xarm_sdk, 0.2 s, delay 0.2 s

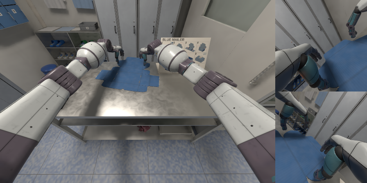R 1062 -52 869, 23 8 -97, 93 29 24, 80, tips 21 8 153, 30 109 155, 6 108 154. L 1116 179 864, 23 -8 -97, -92 30 -24, 90, tips 22 -3 153, 30 -113 155, 6 -113 155. Base. Head 0 48. Camera 231 0 1331, 67 0 -74, 0 -100 0
right.set_servo_cartesian([1061.6, -52.2, 869.1, 166.2, -0.3, 107.7])
right.set_gripper_position(571)
right.move_thumb(21.5, 8.2, 153.3)
right.move_index(29.8, 108.5, 154.9)
right.move_middle(5.9, 108.4, 154.4)
left.set_servo_cartesian([1116.4, 178.6, 864.0, -166.1, -0.1, -108.3])
left.set_gripper_position(643)
left.move_thumb(21.5, -2.9, 153.0)
left.move_index(29.9, -113.2, 154.5)
left.move_middle(5.7, -113.5, 154.5)
base.move(0.0, 0.0, 0.0)
head.move(0.0, 47.8)

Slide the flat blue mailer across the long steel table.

right.set_servo_cartesian([1063.4, -52.2, 868.1, 166.1, -0.2, 107.6])
right.set_gripper_position(572)
right.move_thumb(21.5, 8.3, 153.2)
right.move_index(29.8, 108.7, 154.9)
right.move_middle(5.8, 107.9, 154.5)
left.set_servo_cartesian([1117.3, 178.5, 862.0, -166.0, 0.0, -108.2])
left.set_gripper_position(642)
left.move_thumb(21.7, -2.8, 153.0)
left.move_middle(5.7, -112.8, 154.5)
base.move(0.1, 0.0, 0.0)
